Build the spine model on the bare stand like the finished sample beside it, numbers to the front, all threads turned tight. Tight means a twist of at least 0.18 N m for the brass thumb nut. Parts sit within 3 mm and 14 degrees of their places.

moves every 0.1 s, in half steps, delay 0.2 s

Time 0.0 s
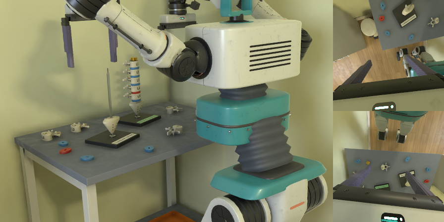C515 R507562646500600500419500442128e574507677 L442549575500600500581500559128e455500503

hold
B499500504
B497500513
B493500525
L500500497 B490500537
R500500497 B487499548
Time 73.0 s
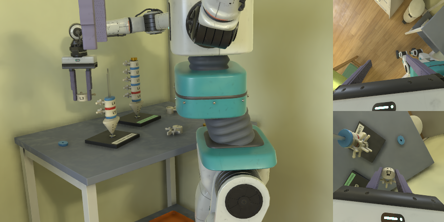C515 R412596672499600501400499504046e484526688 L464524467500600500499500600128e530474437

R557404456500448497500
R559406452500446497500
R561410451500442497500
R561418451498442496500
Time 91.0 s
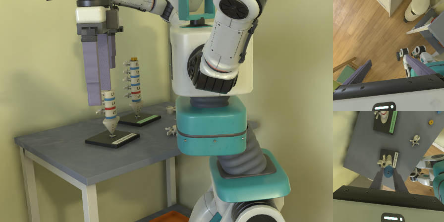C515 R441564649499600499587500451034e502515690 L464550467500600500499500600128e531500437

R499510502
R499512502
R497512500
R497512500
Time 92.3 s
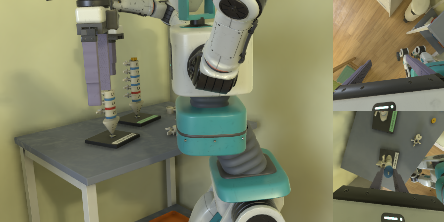C515 R441570649499600499587500451034e502518691 L464550467500600500499500600128e531500437

R500548500
R500544500
R500536500
R500524500499500502500
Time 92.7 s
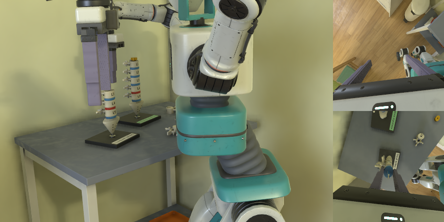C515 R441578649499600500587500451034e502522692 L464550467500600500499500600128e531500437

R500514500499500502517
R500508500
hold
hold
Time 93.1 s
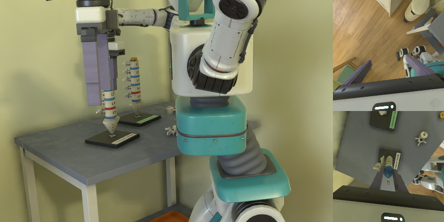C515 R441584649499600499587501451034e503525693 L464550467500600500499500600128e531500437

hold
hold
hold
hold
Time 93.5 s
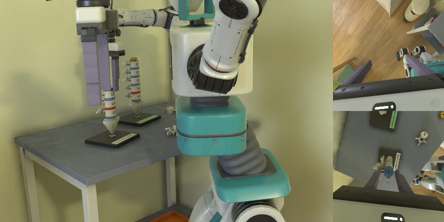C515 R441584649499600499587501451051e503525693 L464550467500600500499500600128e531500437

R497502500
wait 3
R500478500
R500448500
R500418500
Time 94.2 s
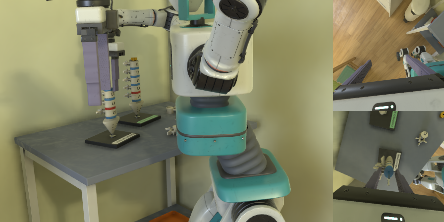C515 R441584649499600499587501451050e503524693 L464550467500600500499500600128e531500437

R500396500
R494384498
R485390493
R462428481
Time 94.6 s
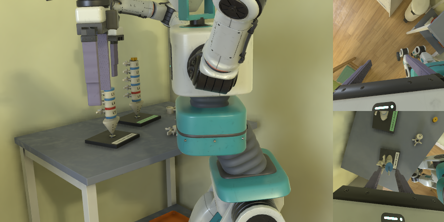C515 R441567650498600499587501451051e502519691 L464550467500600500499500600128e531500437

R445472473500500500500
R456510479
R477528490
R494522498499500502500
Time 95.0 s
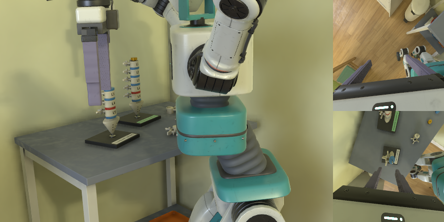C515 R433551646499600499587500451051e495509683 L464550467500600500499500600128e531500437

hold
hold
hold
R499496502e502490497 L500496500
